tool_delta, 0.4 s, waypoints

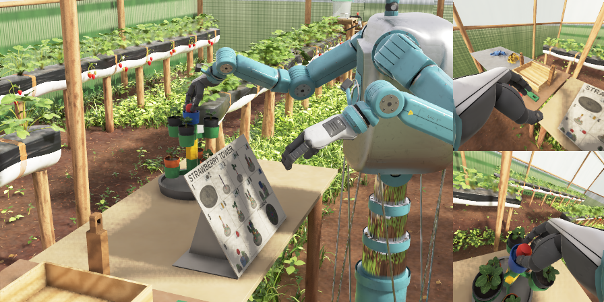R -122 478 2029, -36 93 -9, -35 -5 93, 24, tips 18 26 124, 24 67 125, 3 65 124. L 156 409 1248, -43 76 48, 75 0 67, 53, tips 15 -13 124, 21 -81 125, 4 -81 125. Base. Camera 1520, 0 30 95, 100 0 0

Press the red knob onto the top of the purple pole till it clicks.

R502502503501500500486t501534486i496477492m501490497 L502499502500500500501t500500500i500500500 B500500500
